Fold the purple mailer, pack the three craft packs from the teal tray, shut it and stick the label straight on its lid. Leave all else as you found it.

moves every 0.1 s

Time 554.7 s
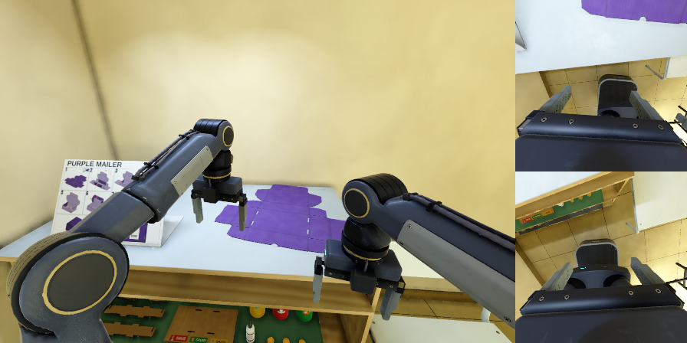C521 R549596315500600500596500474110e582546245 L481580358500600500596500474110e451549291 E516521

R500499499 L500499499
E495510
E482535
R500500499 E465567
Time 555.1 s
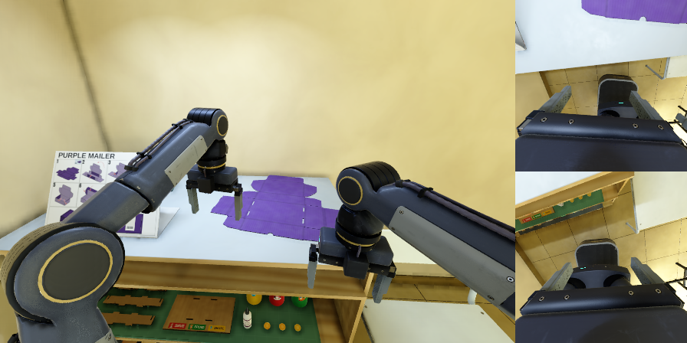C525 R546594317500600500597500477110e581544248 L476578357500600500597500477110e449547289 E514525

E451592
E447600
E455585
E472554
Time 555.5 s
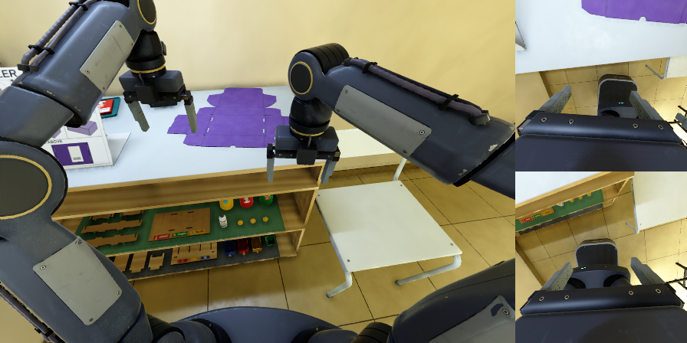C547 R526584326500600500600500497110e575534266 L450568351500600500600500497110e437538280 E502547

hold
hold
hold
hold
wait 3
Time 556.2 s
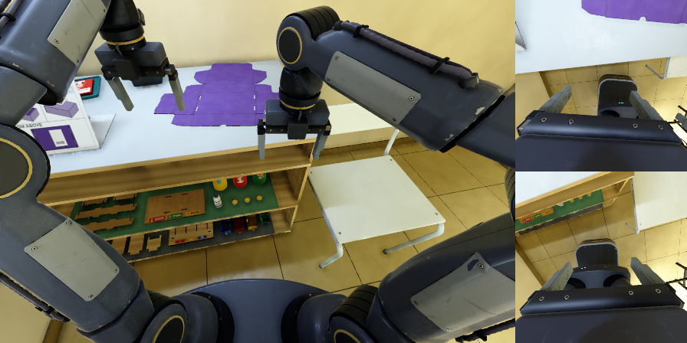C550 R523583328500600500600500500110e574533268 L446567350500600500600500500110e435537278 E500550

R500497499 L500497499
R500493499e500494500 L500493499e500494500
R500488499e500488500 L501488499e500488500
R501485499e500483500 L501484499e500483500
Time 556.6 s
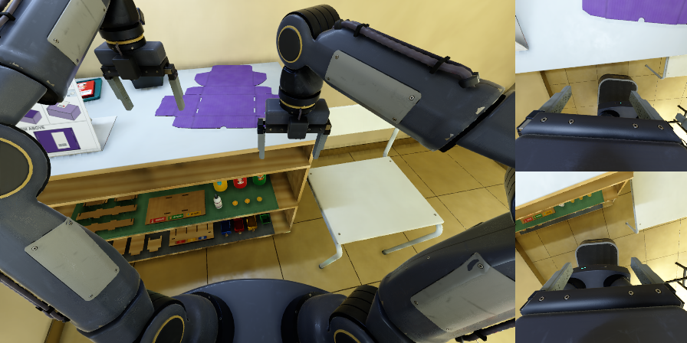C550 R523583328500600500600500500110e574533268 L446567350500600500600500500110e436537278 E500550

R501481499e500481500 L500481499e500481500
R500476499e500479500 L500477499e500479501
R500473499e499479501 L500474499e501479502
R500473499e499478501 L500472499e502479503
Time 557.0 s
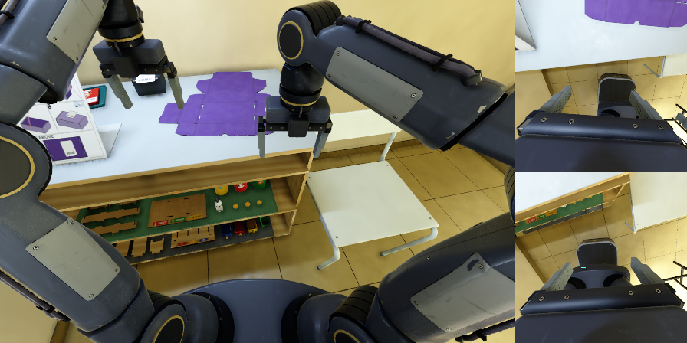C550 R523581328500600500600500500110e573534268 L446566350500600500600500500110e436538279 E500550

R500477499e500479501 L501476499e501479501
R500478499e500478500 L501478499e500478500
R500479499e500478500 L500479499e499478500
R500479499e500478500 L500478499e500478500
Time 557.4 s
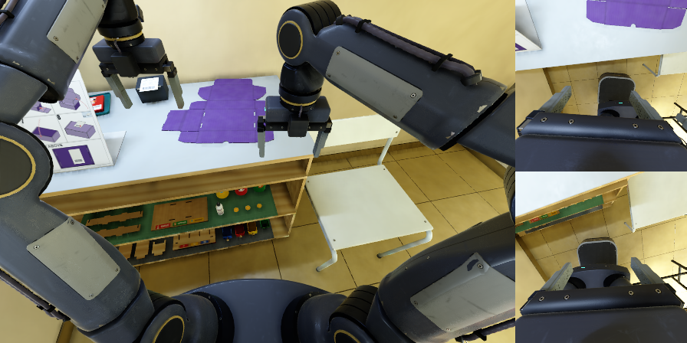C550 R523581328500600500600500500110e573534268 L446566350500600500600500500110e436538279 E500550

R501478499e500478500 L500477499e500478500
R501477499e500478500 L501477499e500478501
R500476499e500479501 L500477499e500479501
R500478499e500479501 L500478499e500479500
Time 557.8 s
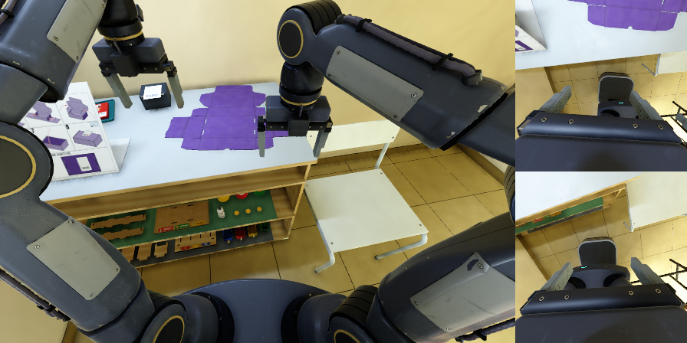C550 R523581328500600500600500500110e573534269 L446565350500600500600500500110e436538279 E500550

R500478499e500479500 L500477499e501479501
R500479499e500479500 L501478499e500479500
R500477499e500478500 L501477499e500478500
R501478499e500478500 L500479498e500478499
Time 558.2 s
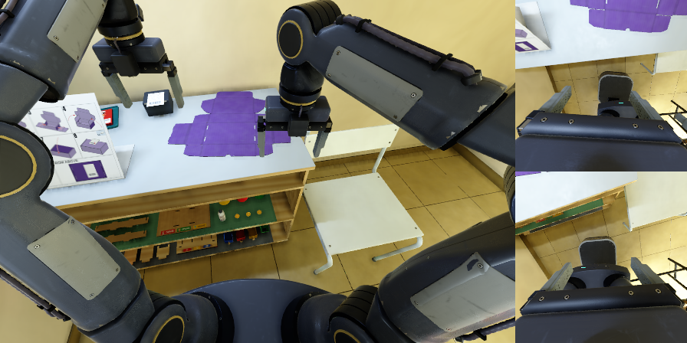C550 R523581328500600500600500500110e573534268 L446565350500600500600500500110e436538279 E500550

R501478499e500479500 L500478498e500479500
R500479499e500480500 L501479499e500480501
R500478499e500479501 L501478499e500479501
R500479499e500479500 L500479499e500479501
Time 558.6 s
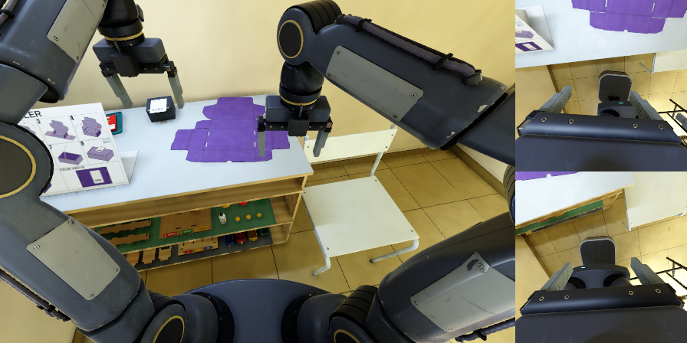C550 R523581328500600500600500500110e573534268 L446565350500600500600500500110e436538279 E500550

R500478499e500478500 L500478499e500478500
R500477499e500478500 L500477499e500478501
R501478499e500478500 L500477499e500479501
R501479499e500479500 L500478499e500479500
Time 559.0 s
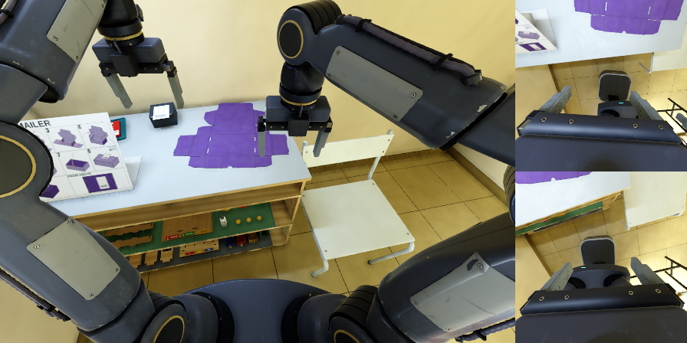C550 R523581328500600500600500500110e573533268 L446565350500600500600500500110e436537279 E500550

R500478498e500479500 L501479498e500478500
R500478498e500479500 L501478498e500479500
R500479499e500479500 L500478499e500479501
R500482499e500479500 L500481499e500479500
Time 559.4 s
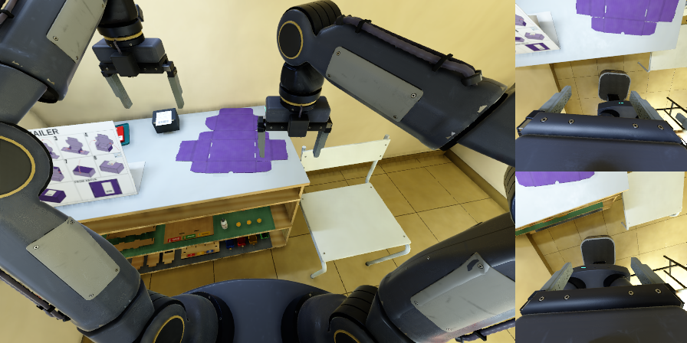C550 R523581328500600500600500500110e573533268 L446565350500600500600500500110e436537279 E500550

R500485499e500479500 L500485499e499478498
R501489498e501485500 L501490498e499485498
R501493499e500493500 L500494498e500493500
L500497499
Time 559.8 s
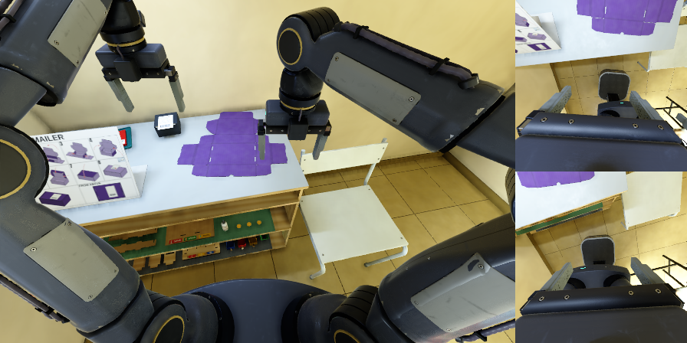C550 R523583328500600500600500500110e574533268 L446567350500600500600500500110e435536278 E500550

hold
R500499498
hold
hold
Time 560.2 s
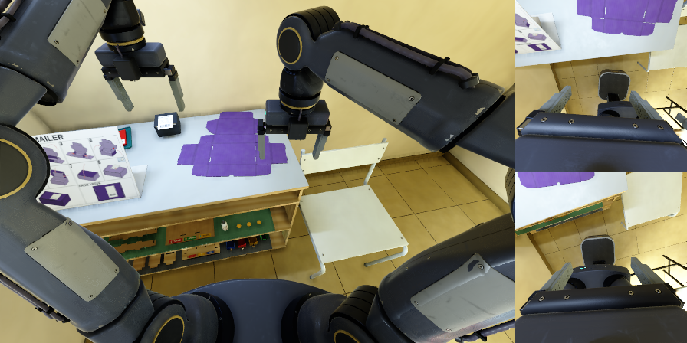C550 R523583328500600500600500500110e574533268 L446567350500600500600500500110e436536278 E500550

B503499502
B513498510
L501499500 B528496521
B542494531
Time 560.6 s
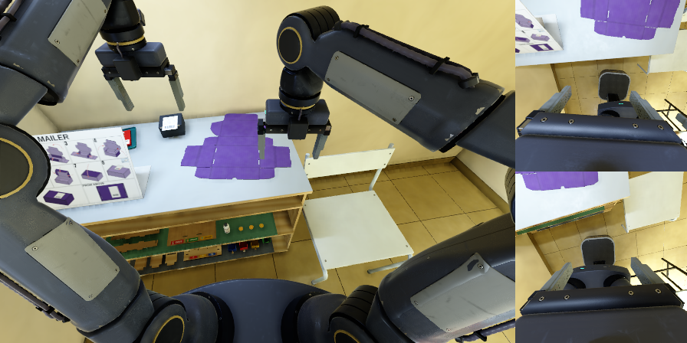C550 R523583328500600500600500500110e574533267 L446567351500600500600500500110e436537278 E500550

B552492539
B557492542
B556493541
B547494535
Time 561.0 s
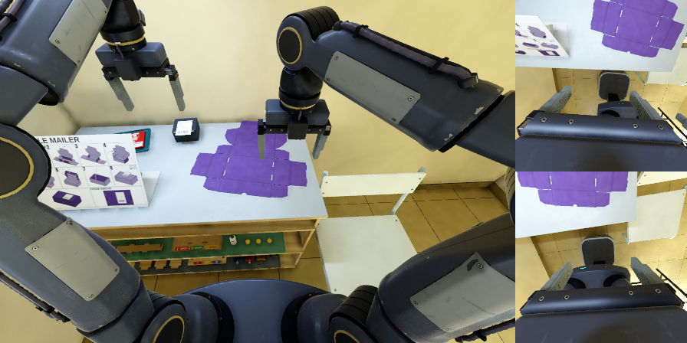C551 R523583328500600500600500500110e573533264 L446567350500600499600500500110e436536276 E500550

B536495527
B519497515
hold
hold
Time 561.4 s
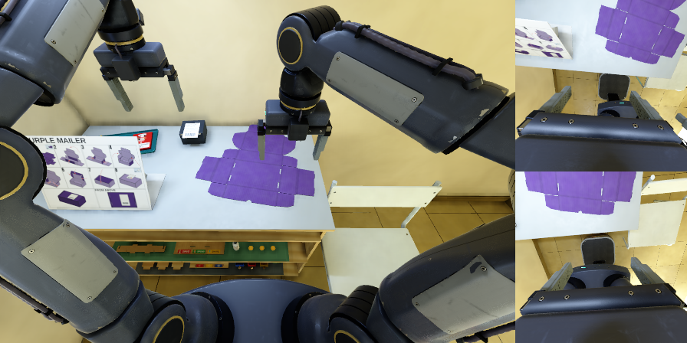C551 R523583327500600500600500500110e574533267 L446567349500600500600500500110e435536276 E500550

hold
hold
hold
hold
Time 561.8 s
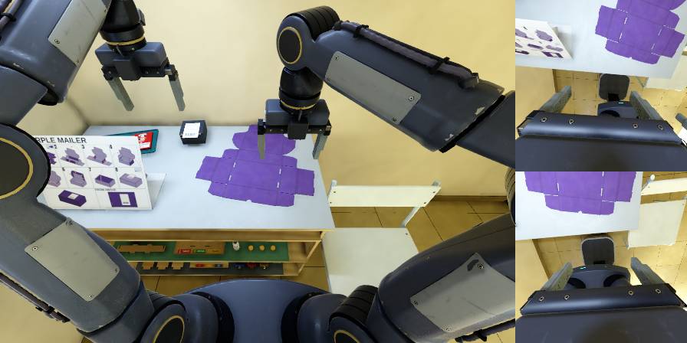C550 R523583328500600500600500500110e573533268 L446567350500600500600500500110e436536278 E500550

hold
R506512510501494499460 L501515510502507502460
R512526523501488499460 L501530522504515503460
R516533530501486498460 L502538528505518504460
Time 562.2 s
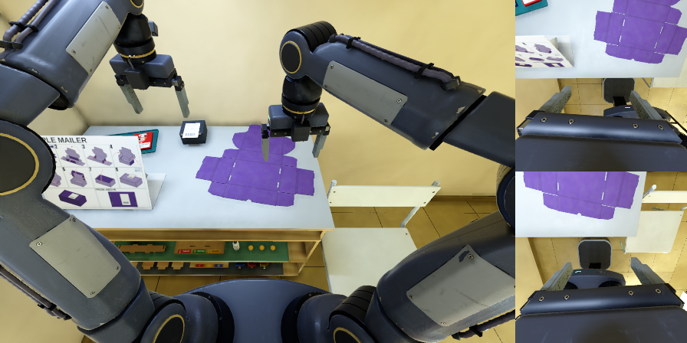C550 R525588333501600501600499509110e573533271 L446573355498600502599502490110e436537280 E500550

R515531528502486498500 L502536527505518504500
R515530526502485498460 L501536525506518504460
R515530527502485498460 L501536526506518504460
R515531528502486498460 L501536527506517504460
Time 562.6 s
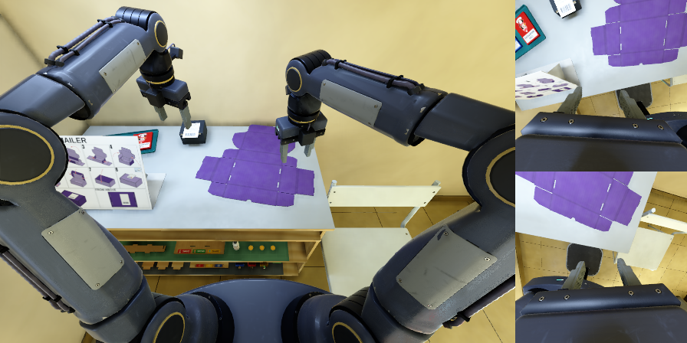C550 R532603346504600503595495532053e572535278 L447591368493599512592511462069e435539284 E500550

R515531528503486498460 L502537527505517504460
R514531527502486499460 L502536526505518504460
R514530527502486499469 L502535526506518504460
R514530528502486498500 L502535526506517504467
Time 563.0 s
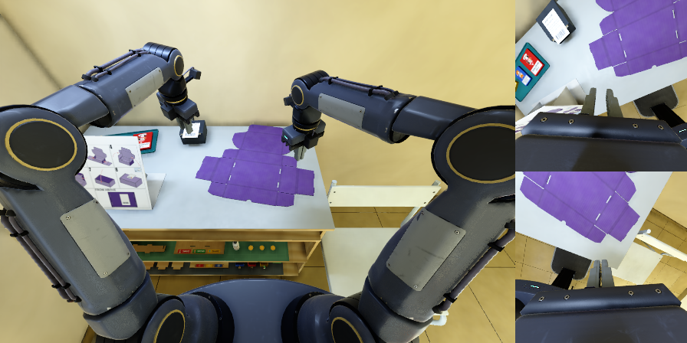C550 R538617358505600506586493551000e572539286 L448607380492597521578519441011e435542290 E500550

R515530528502485498500 L502536527505517504500
R514531527502485498500 L502536527505518504500
R515531528503486498500 L503537527506518504500
R514530527503486498500 L503535526506517504500
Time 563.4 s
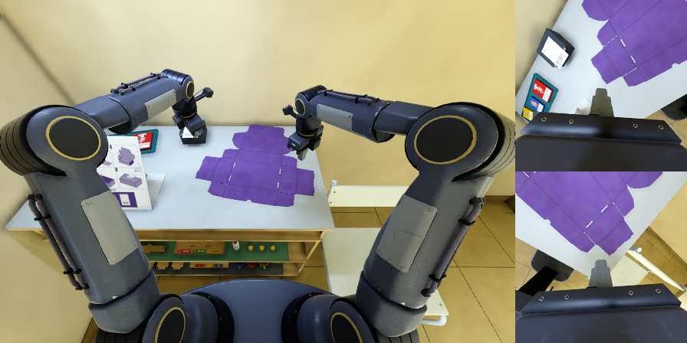C550 R544629369506599510574489566000e572545296 L448621390492595529562527426000e435548299 E500550

R514530527502486498500 L502535525505517504500
R514530527502486499500 L502535526505518504500
R514531528502485498500 L502537527506518504500
R514530528502485498500 L503536527506518504500
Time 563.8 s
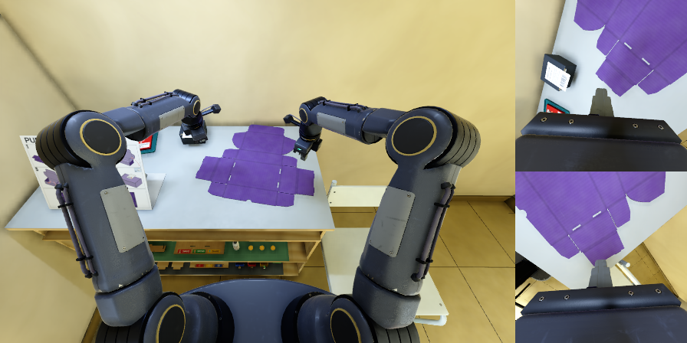C550 R550642381506599513558486580000e573553306 L449637402495593537539536415000e434556308 E500550

R514530528502486498500 L503536526506518504500
R514531528502486498500 L503535526505517504500
R514531527502486498500 L503535526505517503500
R514531528502486499500 L503536526506518504500
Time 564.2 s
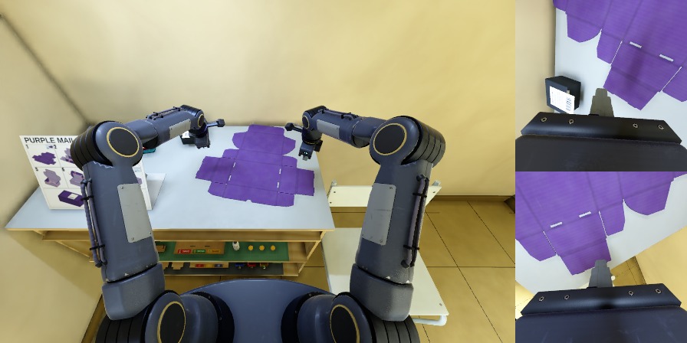C550 R555656394506598516540483590000e574564316 L450652413501590544514543411000e433569317 E500550

R514530528502486499500 L503536526506518504500
R514530527503485498500 L503535526505517504500
R513528525503486498500 L502533524505516503500
R507517515502492499500 L502520514504510502500
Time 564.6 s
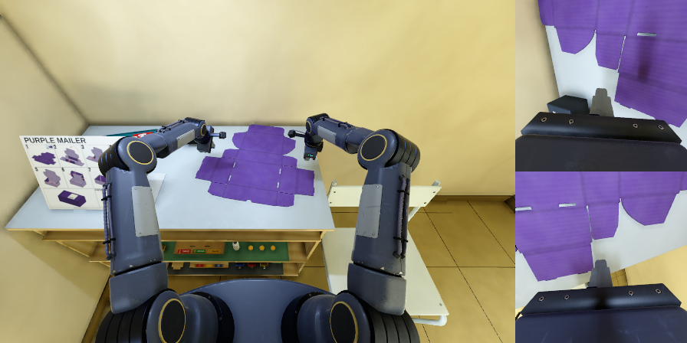C551 R562670406504598520518480596000e576578324 L452669425508587549487550415000e431586325 E500550

R503506505 L500507504502504501500
hold
R500498498500500500500
hold
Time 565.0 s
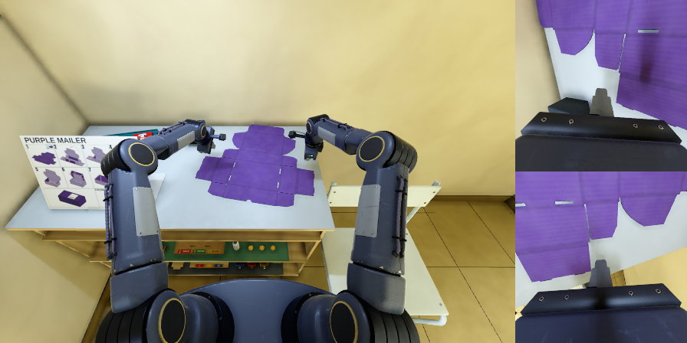C550 R562670407503598521517479596000e576580325 L452670426509586550485551415000e431588326 E500550

hold
L501499499
hold
hold
R500498498
